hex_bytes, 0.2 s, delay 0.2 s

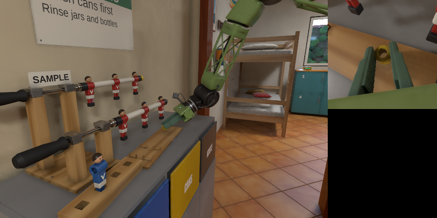R -8 286 834, -82 55 -19, -22 1 98, 24. Camera 1220, 0 24 97, 100 1 0

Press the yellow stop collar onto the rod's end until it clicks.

8409856B380F7E09C7DDE
